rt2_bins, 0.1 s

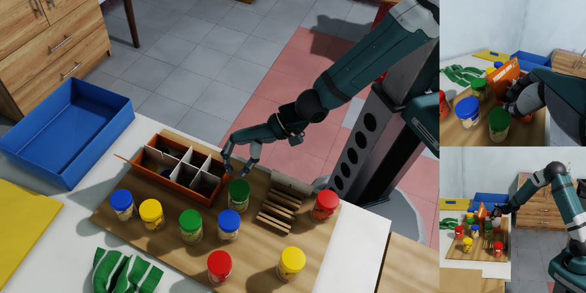R 21 -639 925, 37 -41 -83, -65 -76 8, 14, tips 15 32 124, 21 61 125, 4 61 125. Base. Camera 460 -827 1632, -58 19 -79, 31 95 0

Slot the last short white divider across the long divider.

0 131 130 128 128 128 128 217 128 128 128 128 128 128 128 128 128 128 128 128
